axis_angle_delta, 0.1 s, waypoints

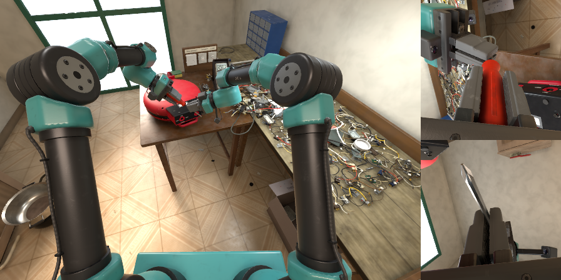R 687 81 243, 8 92 -38, -100 9 0, 4. L 692 142 284, -9 -75 -66, 6 66 -75, 21. Camera 48 -1 739, 66 -1 -75, -1 -100 0

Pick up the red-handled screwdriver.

right position: 0.0 0.0 0.0; rotation: 1.00 -0.06 0.00 0.1; gripper: 0.0
left position: -0.1 0.0 0.0; rotation: 0.76 0.04 0.65 0.7; gripper: 0.0
